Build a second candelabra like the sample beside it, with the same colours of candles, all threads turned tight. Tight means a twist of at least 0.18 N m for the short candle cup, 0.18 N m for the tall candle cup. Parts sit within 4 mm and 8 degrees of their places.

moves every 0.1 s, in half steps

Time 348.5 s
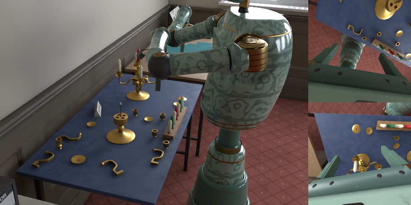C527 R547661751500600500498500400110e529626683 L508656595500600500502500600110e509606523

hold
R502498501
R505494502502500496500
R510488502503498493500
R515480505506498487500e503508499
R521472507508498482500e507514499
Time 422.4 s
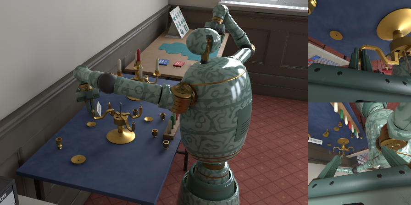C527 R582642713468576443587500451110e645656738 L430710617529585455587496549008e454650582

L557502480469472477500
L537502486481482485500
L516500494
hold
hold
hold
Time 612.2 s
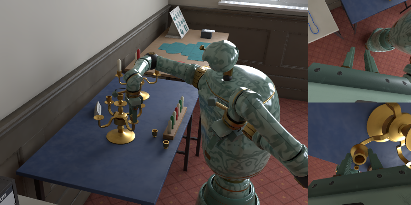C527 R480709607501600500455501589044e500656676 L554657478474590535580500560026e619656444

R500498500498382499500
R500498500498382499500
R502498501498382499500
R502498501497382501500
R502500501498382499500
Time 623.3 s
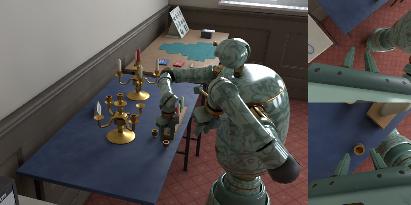C527 R522736608500600500584500555054e524679680 L545657497483590540592500540026e601657449

hold
R500526500497500501500
R501550498
R500550500
R500534500
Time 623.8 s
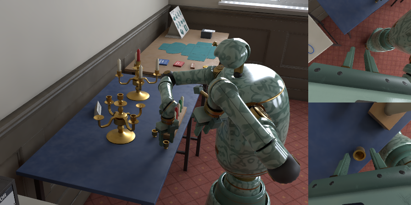C527 R522744608500600499584501555054e526683680 L545657497483590540592500540026e601657449

R502518501
hold
hold
R500498500500500500460
R500498500500500500460
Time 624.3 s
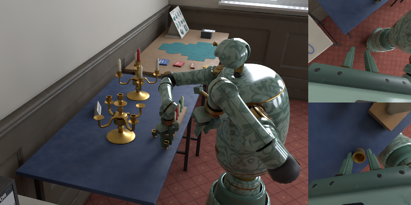C527 R522746608500600499584501555030e526685680 L545657497483590540592500540026e601657449

R500498500500500500464
hold
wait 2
R500474500
R500448500
R497430503502498501500
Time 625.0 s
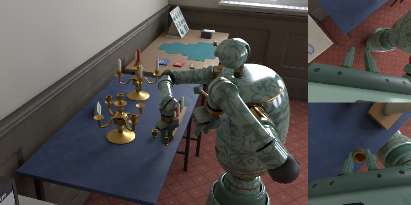C527 R522739608500600499584501555030e525682681 L545657497483590540592500540026e601657449

R488426508502492501500
R454442525506472505500
R421462543511450509500
R406464554513436510500
R410454554510434511500
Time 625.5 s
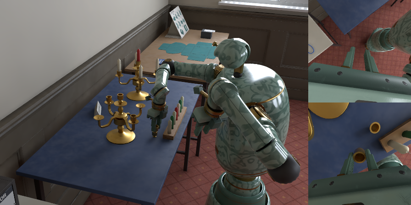C527 R506726617493600505558500582030e525668684 L545657497483590540592500540026e601657449

R423440553505432509500
R437430557502432505500
R454424567500432500500
R467424579500434496500
R482432593499440488500
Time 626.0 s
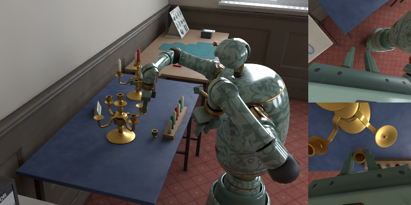C527 R492708635490600499501501600030e533654696 L545657497483590540592500540026e601657449

R495444599500446485500
R503462587502460486500
R505478568503474488500
R502490538503486493500
hold
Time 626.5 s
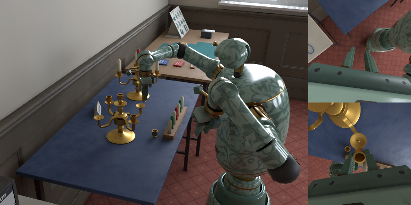C527 R493701652500600499475501597030e542649705 L545657497483590540592500540026e601657449

hold
hold
hold
hold
R486512496
R475526493
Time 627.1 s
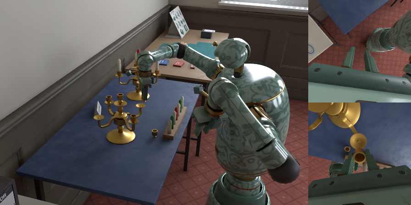C527 R492702652500600499475501597030e541649704 L545657497483590540592500540026e601657449

R476528494
R486520496
R496512500
R500510500
hold
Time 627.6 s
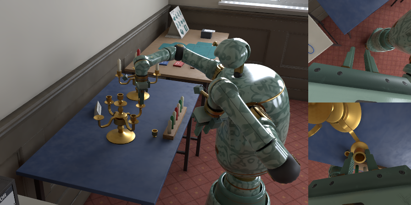C527 R488707651500600499475501597030e539652702 L545657497483590540592500540026e601657449

hold
R502498501
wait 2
R502500501
R502502501500508500500
R502502501500548500500
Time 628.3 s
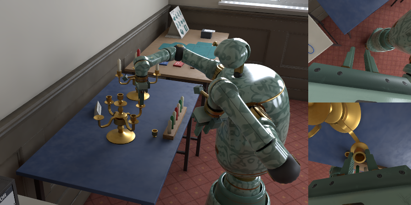C527 R488708651500600499481501598030e539652702 L545657497483590540592500540026e601657449

R502502501501592498500
R502502501501616498500
R502502501501622498500
R502502501501622498500e501510503
R502502501501622498500
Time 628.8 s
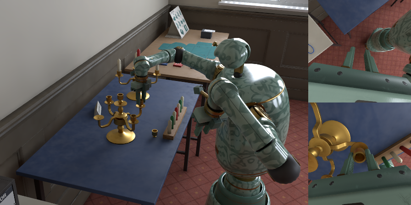C527 R488708651500600498575501567030e539655703 L545657497483590540592500540026e601657449

R502502501501622498500
R504502502501620498500
R504502502501620498500
R504502502502622496500
R504502502502622496500
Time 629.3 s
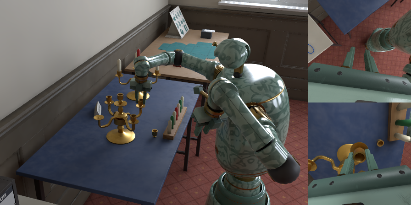C527 R487708651499600499594500465030e538659703 L545657497483590540592500540026e601657449

R505502502499622497500
R505502502499622497500
R506502501499616497500
R506502501499582497500
R506502501499546497500e497524497
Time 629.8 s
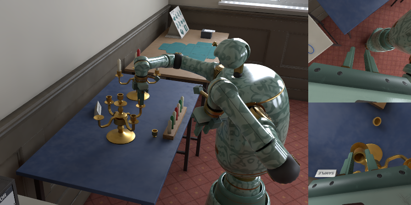C527 R487708651499600499530499405030e538664702 L545657497483590540592500540026e601657449

R506502501499522497500e496532494
R506502501499514497500
R506502501499508497500
hold
hold
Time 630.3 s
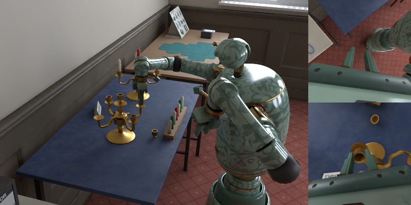C527 R487708651499600499521499402030e537668702 L545657497483590540592500540026e601657449

R506502501499500497513
hold
hold
hold
R500500500500490500500
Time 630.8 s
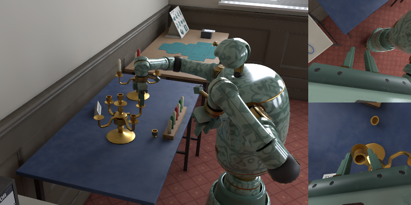C527 R488708651500600499521499402043e538669702 L545657497483590540592500540026e601657449

R500500500500452500500
R500498500499408502500
R500498500499386502500
R500498500500382500500
R500498500500384500500
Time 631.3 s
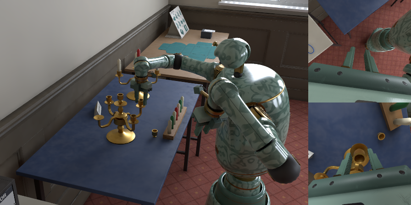C527 R488708651501600499588499452043e538665702 L545657497483590540592500540026e601657449

R500498500499382502500
R502498501499382502500
R502498501499382502500
R500498500500382500500
R500498500500382500500
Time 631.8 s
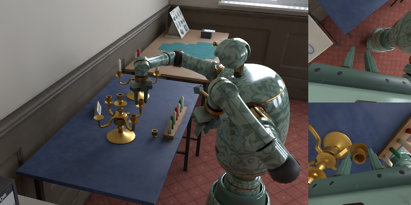C527 R488708651501600499584500554043e538660703 L545657497483590540592500540026e601657449

R500498500500382500500
R502498501497380501500
R500498500497382501500
R499500502499382502500
R500500500499382502500
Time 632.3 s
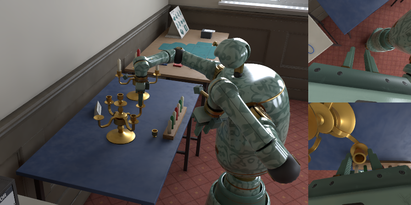C527 R487708651500600499493501600043e538656702 L545657497483590540592500540026e601657449

R502498501500382500500
R502498501500382500500
R500498500499382502500
R502500501498382499500
R502498501498382499500
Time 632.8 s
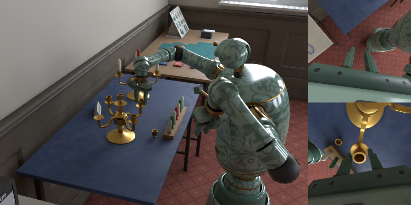C527 R488708651501600499410501543043e539652702 L545657497483590540592500540026e601657449

R500498500500382500500
R500498500499382502500
R500500500497380501500
R502500501498382499500
R502498501500382500500
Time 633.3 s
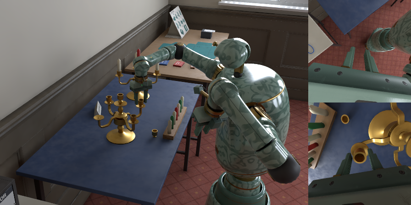C527 R488708651501600499419500442043e539649702 L545657497483590540592500540026e601657449

R500498500499382502500
R500498500499382502500
R502500501500390500500
R502500501500428500500
hold
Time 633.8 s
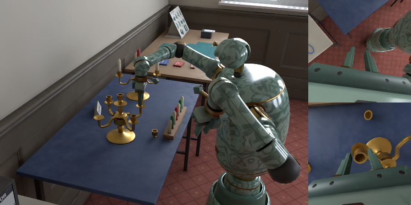C527 R488708651500600499491499400043e539647702 L545657497483590540592500540026e601657449

hold
hold
R500498500500500500460
R500498500500500500460
R502498501500500500470
hold
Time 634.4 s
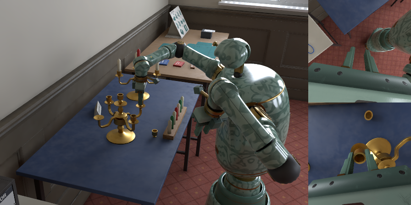C527 R488708651500600499491499400030e539647702 L545657497483590540592500540026e601657449

R502500501500526500500
R502500501500570500500
R502500501501602498500
R502500501501614498500
R502500501500616500500
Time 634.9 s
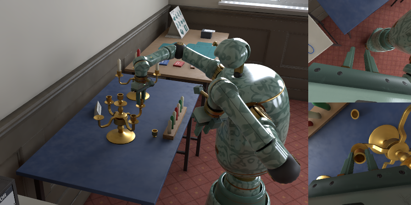C527 R488708651500600499434500425030e539649702 L545657497483590540592500540026e601657449

R502500501500616500500
R501500503501616498500
R502500501501616498500
R502500501503616499500
R502500501501616498500
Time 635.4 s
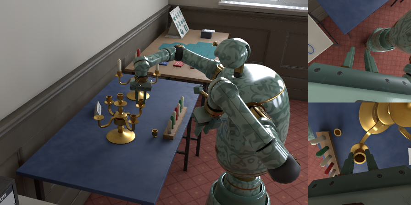C527 R487708651500600499402500520030e539652702 L545657497483590540592500540026e601657449

R502500501501616498500
R504500502501616498500e498506499
R504500502501616498500
R504500502501616498500
R504500502501616498500
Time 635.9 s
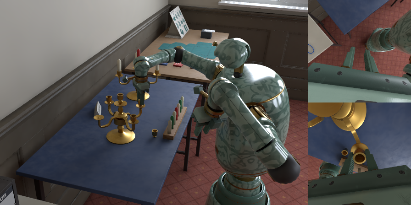C527 R487708651499600499467501595030e539655703 L545657497483590540592500540026e601657449

R503500499499616497500
R503500499499616497500
R503500499499616497500
R503500499499616497500
R503500499499616497500
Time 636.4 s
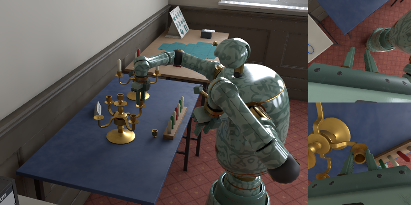C527 R487708651500600499566501575030e538659703 L545657497483590540592500540026e601657449

R503500499499616497500
R503500499499616497500
R503500499501616498500
R503500499501616498500
R501500498501616498500
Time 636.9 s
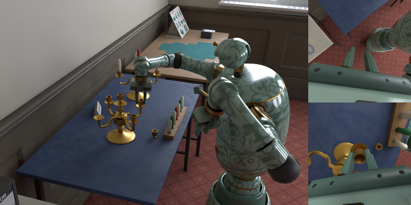C527 R488708651500600499598500481030e538664702 L545657497483590540592500540026e601657449

R501500498501616498500
R501500498499614497500
R501500498499614497500
R501500498499596497500
R501500498499560497500e500504500
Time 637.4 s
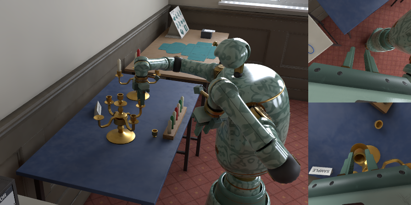C527 R488708651500600499537500407030e537669702 L545657497483590540592500540026e601657449

R501500498499530497500
R500500500499516497500
R500500500498510499500
hold
hold
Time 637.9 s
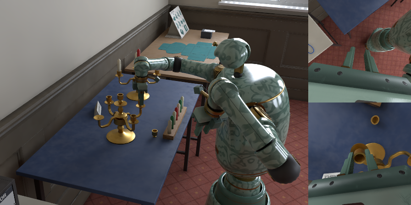C527 R488708651500600499521499402030e537669702 L545657497483590540592500540026e601657449

R501500498500500500514
hold
hold
R500498500498500499500
R502498501498492499500
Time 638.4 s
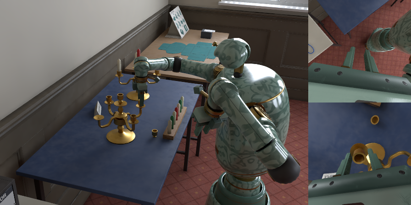C527 R488708651500600499521499402044e537669701 L545657497483590540592500540026e601657449

R502500501500452500500
R500500500500410500500
R500498500499388502500
R500498500499382502500
R502498501499382502500
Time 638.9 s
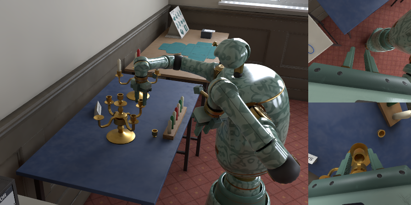C527 R488708651500600499582499443044e537665702 L545657497483590540592500540026e601657449

R501498503500382500500
R501500503500382500500
R500500500500382500500
R500500500497382501500
R500498500497382501500
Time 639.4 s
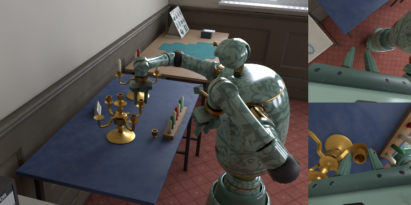C527 R488708651501600499590500545044e538661702 L545657497483590540592500540026e601657449

R500498500499382502500
R500498500499380502500
R502500501500382500500
R502500501500382500500
R500498500499382502500
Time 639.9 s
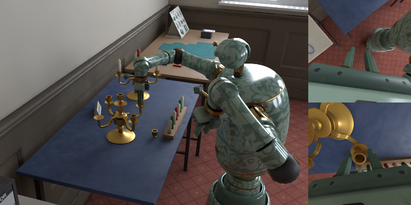C527 R488709651501600499504501600044e538657702 L545657497483590540592500540026e601657449

R500498500499382502500
R502498501500382500500
R502500501498382499500
R500498500498382499500
R500498500499382502500
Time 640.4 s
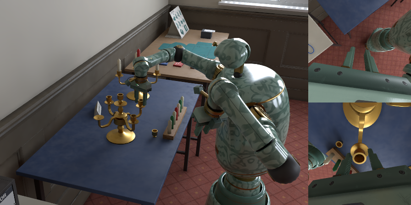C527 R487708651501600499415501552044e538653702 L545657497483590540592500540026e601657449

R502498501499382502500
R502500501500382500500
R500500500498380499500
R500500500498382499500
R500498500499382502500
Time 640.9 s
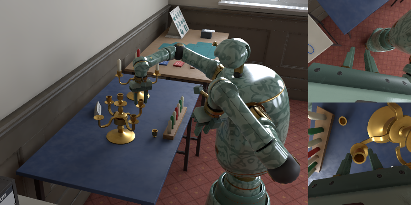C527 R487709651501600499413500450044e539650702 L545657497483590540592500540026e601657449

R502498501499382502500
R502498501500382500500
R502500501500390500500
R500500500500428500500
R500498500
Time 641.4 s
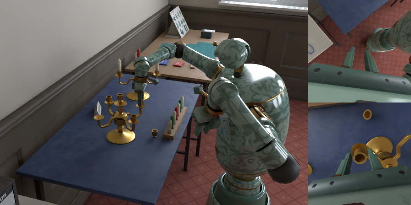C527 R487709651500600499488499401044e539648702 L545657497483590540592500540026e601657449

hold
R502500501500500500500
hold
R500500500500500500460
R500498500500500500460
R500498500500500500460
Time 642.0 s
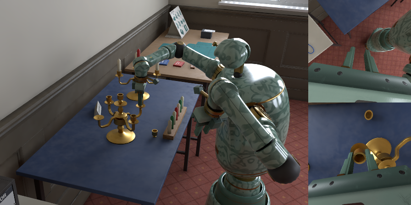C527 R487709651500600499491499400030e539647701 L545657497483590540592500540026e601657449

R502498501500500500490
R502498501500508500490
R502498501500548500490
R502498501500590500500
R502498501500610500500
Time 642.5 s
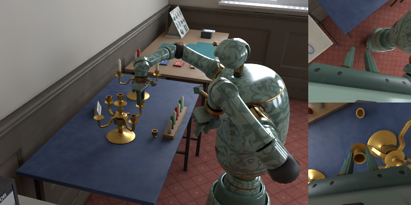C527 R487709651500600499451499413030e539648702 L545657497483590540592500540026e601657449

R502498501500616500500
R502498501500616500500
R502498501500616500500e498504499
R502498501501616498500
R501498498501616498500
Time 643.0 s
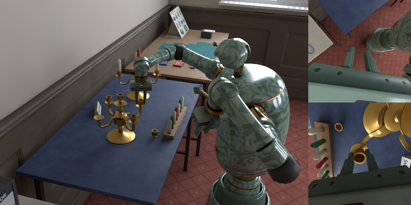C527 R487709651500600499400500499030e539651702 L545657497483590540592500540026e601657449

R501500498501616498500
R500500500501616498500
R500500500501616498500
R500500500501616498500
R500500500501616498500
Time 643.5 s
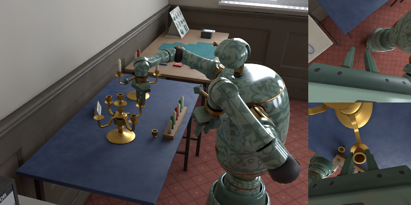C527 R488709651500600499449501586030e538654702 L545657497483590540592500540026e601657449

R500500500500616500500
R500500500500616500500
R500500500500616500500
R500500500501614498500
R500500500501616498500
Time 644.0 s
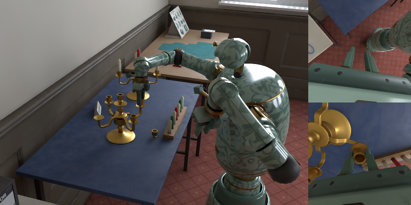C527 R487709651500600499548501587030e538658703 L545657497483590540592500540026e601657449

R500500500501616498500
R500500500500616500500
R500500500500616500500
R500500500501616498500
R500500500501616498500e500510500
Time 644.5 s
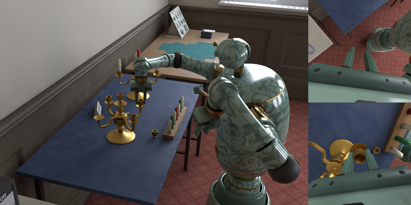C527 R487709651500600499600500502030e538663702 L545657497483590540592500540026e601657449

R501500498501616498500
R503500499501616498500
R503500499499616497500
R503500499499616497500
R503500499499610497500
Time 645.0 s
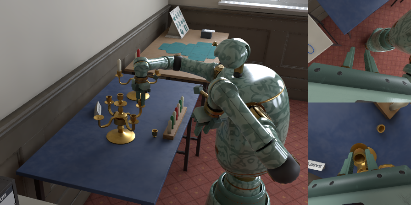C527 R487709651500600499552500415030e537667702 L545657497483590540592500540026e601657449

R503500499499578497500
R503500499498542499500
R503500499498520499500
R503500499499514497500
hold
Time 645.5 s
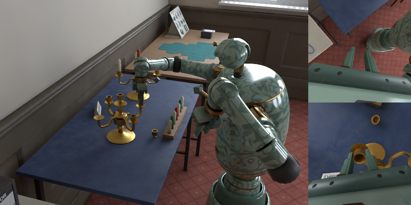C527 R487709651500600499522499402030e537669701 L545657497483590540592500540026e601657449

hold
R503500499498500499513
hold
R500498500
hold
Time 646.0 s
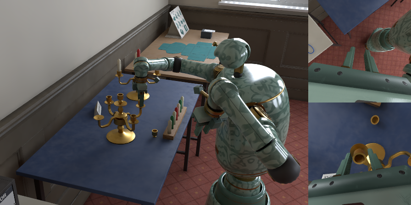C527 R487709651500600499521499402043e537669702 L545657497483590540592500540026e601657449

R500498500500492500500
R500498500500452500500
R500498500499410502500
R502498501499386502500
R502500501499382502500
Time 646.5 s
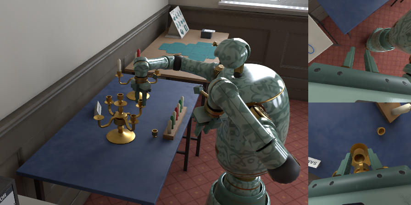C527 R487709651500600499576499435043e537667702 L545657497483590540592500540026e601657449

R499498502500380500500
R499498502500382500500
R502498501499382502500
R502500501499382502500
R500498500499380502500
